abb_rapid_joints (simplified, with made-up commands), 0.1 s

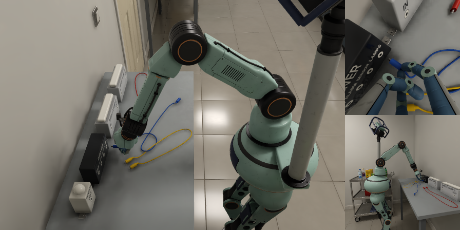R joints -9 42 108 -79 25 -98, 570 -12 48, 39 -35 -85, -92 -8 -39, 15, tips 0 28 102, 9 1 145, -9 2 145. Torso joints 322. Base. Camera 272 828 982, 6 -74 -67, -100 -5 -4
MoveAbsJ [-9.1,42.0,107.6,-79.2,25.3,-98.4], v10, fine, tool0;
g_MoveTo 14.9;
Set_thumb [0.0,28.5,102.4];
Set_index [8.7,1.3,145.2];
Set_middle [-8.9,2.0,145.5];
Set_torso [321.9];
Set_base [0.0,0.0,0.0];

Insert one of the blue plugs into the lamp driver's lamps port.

MoveAbsJ [-8.9,42.7,106.6,-80.1,25.0,-97.7], v40, fine, tool0;
g_MoveTo 0.0;
Set_thumb [0.0,28.4,102.5];
Set_index [-3.0,0.5,139.8];
Set_middle [2.3,0.3,140.0];
